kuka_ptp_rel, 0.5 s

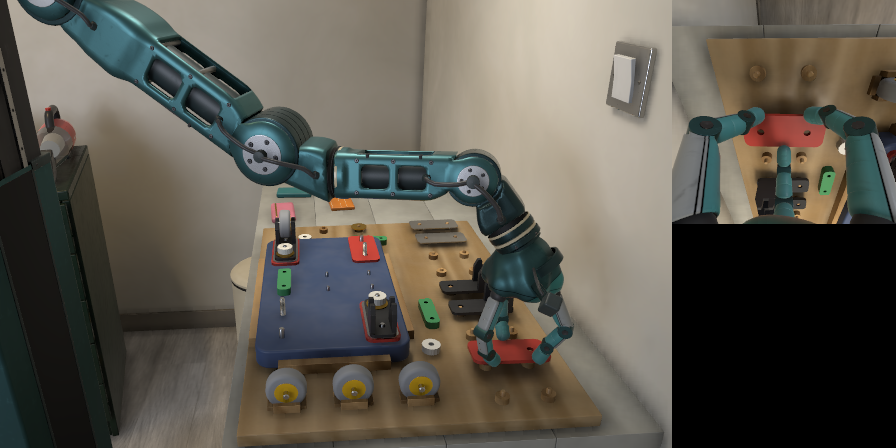R joints 10 47 45 -10 -53 -165, 674 -119 858, 0 0 -100, -93 38 0, 54, tips 0 -34 152, 30 17 152, -32 19 153. Torso joints 686. Base. Camera 497 -789 1323, -8 91 -40, 100 8 -1

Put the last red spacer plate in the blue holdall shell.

PTP_REL {A1 0.00, A2 -0.01, A3 -0.46, A4 -0.06, A5 0.48, A6 0.11}
GRIP(39.6)
SET_torso({t1 21.4})
